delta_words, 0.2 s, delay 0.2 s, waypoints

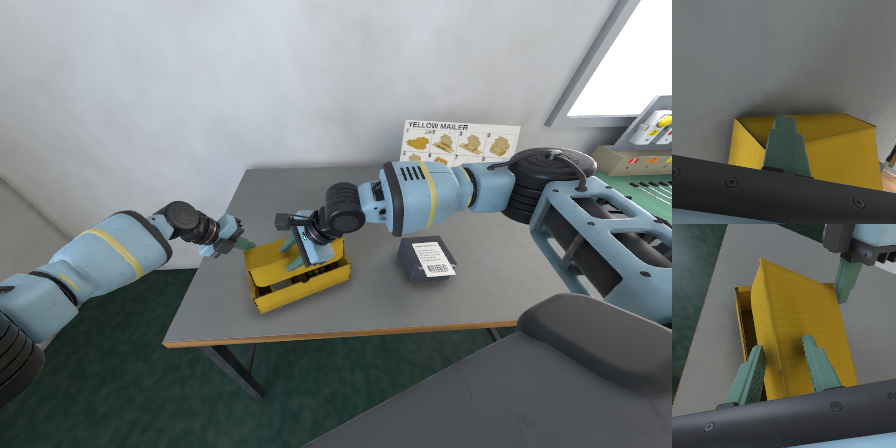R -111 413 340, -61 79 10, -38 -40 83, 39. L -249 486 440, 49 80 36, 73 -60 33, 0. Base. Head -22 42. Camera 554, 0 67 74, 100 0 0

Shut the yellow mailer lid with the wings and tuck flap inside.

R down 5 tipaway 3 tipleft 1 close 1 L right 1 down 1 tipaway 0 B500500500
